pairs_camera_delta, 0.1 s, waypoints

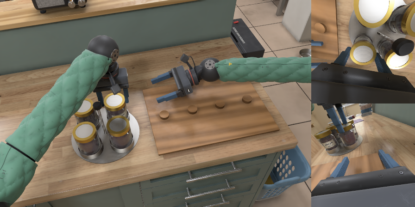R 6 -50 1061, -93 35 10, -21 -73 65, 90. L -138 -10 959, 4 66 75, -99 14 -7, 71. Camera 811, -5 -66 -75

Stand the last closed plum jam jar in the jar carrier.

R: position x=+0 y=+0 z=+0 rotation rx=+0.3 ry=+0.0 rz=+0.3 | L: position x=+0 y=+0 z=+1 grip=+13
